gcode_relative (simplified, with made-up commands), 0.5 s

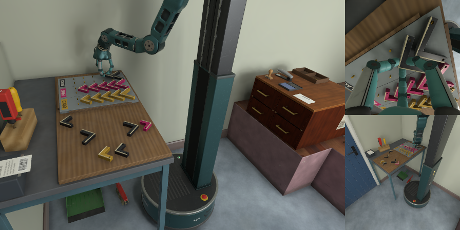R 384 -362 922, 0 0 -100, -49 87 0, 16, tips 0 -16 151, 15 8 152, -14 8 151. Base. Camera 559 945 1487, -37 -75 -55, -91 40 6

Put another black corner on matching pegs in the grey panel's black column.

G91 G1 X0.0 Y0.0 Z-12.8 A0.0 B0.0 C0.0 S1.0
M100 (index) 1.0 -0.8 0.3
